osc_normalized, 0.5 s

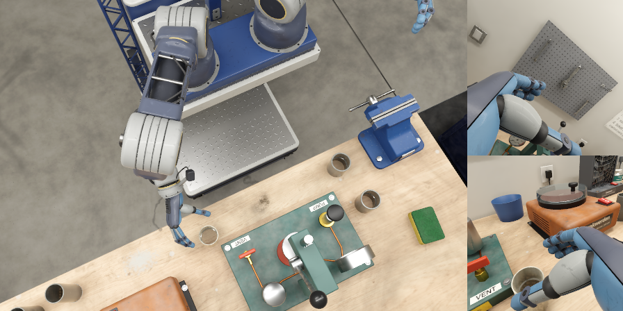R 595 -295 108, 65 50 -57, 61 -79 0, 76, tips 13 -5 105, 18 83 105, 3 83 105, -10 84 102. L 466 192 590, 43 -90 1, -90 -43 0, 81, tips 13 10 103, 18 -89 104, 3 -89 105, -11 -90 102. Camera 778 -270 1222, -28 12 -95, 43 90 -1

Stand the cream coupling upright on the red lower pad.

[-0.116, -0.046, -0.161, -0.002, 0.002, -0.051, -0.88, 0.000, 0.000, 0.000, 0.000, 0.000, 0.000, 0.000, 0.000, 0.000, 0.000, 0.000, 0.000, 0.001, -0.002, 0.000, 0.000, 0.000, 0.000, -1.00, 0.000, 0.000, 0.000, 0.000, 0.000, 0.000, 0.000, 0.000, 0.000, 0.000, 0.000, 0.000]
